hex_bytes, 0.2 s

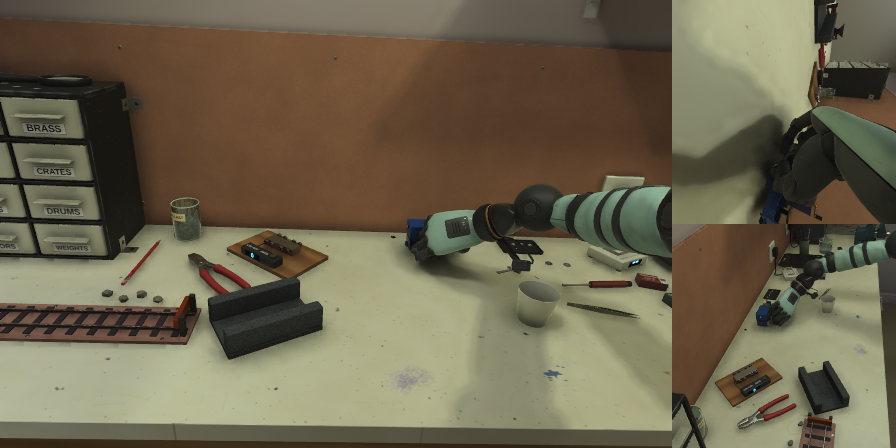R 215 399 760, -4 64 77, -99 11 -13, 0, tips 16 35 108, 22 57 109, 5 43 75, -11 40 66, -27 37 59. Camera 414, 2 42 91, 100 -5 0

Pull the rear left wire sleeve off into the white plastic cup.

7E97FD826800800800FFF800800800800800800800800800800800800800800800
